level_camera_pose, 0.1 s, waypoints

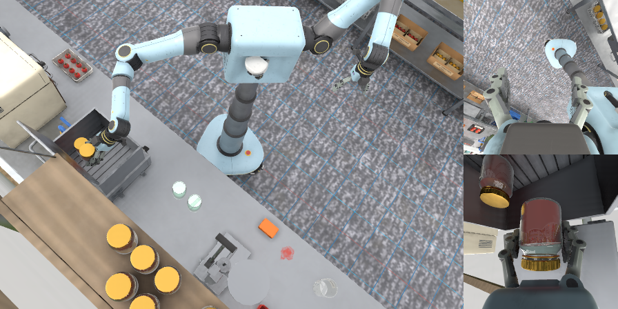R -428 1423 545, -66 70 -28, 41 2 -91, 70. L 647 1159 795, 0 100 0, -100 0 -9, 104. Camera 1718, 12 92 38, 99 -13 0
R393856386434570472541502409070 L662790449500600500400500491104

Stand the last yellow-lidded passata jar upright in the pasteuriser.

R393857387436571471543502410061 L662790448500600500400500490104
